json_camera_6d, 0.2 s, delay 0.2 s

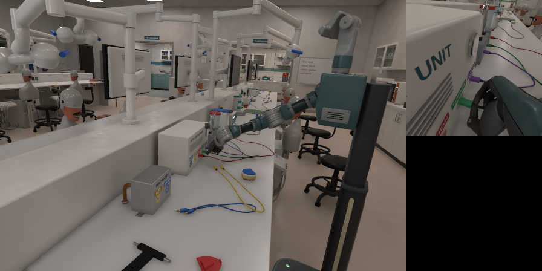R 23 108 1425, -54 76 37, 29 -25 92, 0, tips 18 38 105, 19 56 107, 7 45 63, -10 42 56, -22 42 51. Base. Camera 1385, 6 -96 -27
{"arm": {"position": [0.023, 0.108, 1.425], "rotation": [-0.791, -0.606, 0.087, 0.291, -0.246, 0.925], "gripper": 0.000, "thumb": [0.018, 0.038, 0.105], "index": [0.019, 0.056, 0.107], "middle": [0.007, 0.045, 0.063], "ring": [-0.010, 0.042, 0.056], "little": [-0.022, 0.042, 0.051]}, "base": [0.000, 0.000, 0.000]}

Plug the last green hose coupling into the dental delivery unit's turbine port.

{"arm": {"position": [0.024, 0.106, 1.426], "rotation": [-0.793, -0.604, 0.079, 0.279, -0.246, 0.928], "gripper": 0.000, "thumb": [0.018, 0.042, 0.104], "index": [0.020, 0.048, 0.105], "middle": [0.007, 0.045, 0.062], "ring": [-0.011, 0.042, 0.056], "little": [-0.021, 0.041, 0.051]}, "base": [0.001, 0.000, 0.002]}
